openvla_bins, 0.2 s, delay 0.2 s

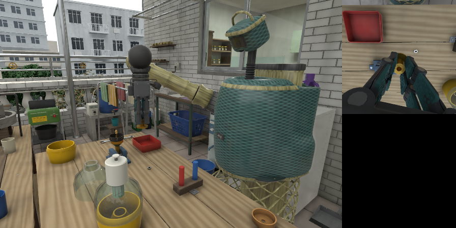R -113 18 768, 0 97 24, 31 23 -92, 17. Camera 390, 0 -97 -25

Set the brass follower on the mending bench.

136 163 137 128 128 128 1
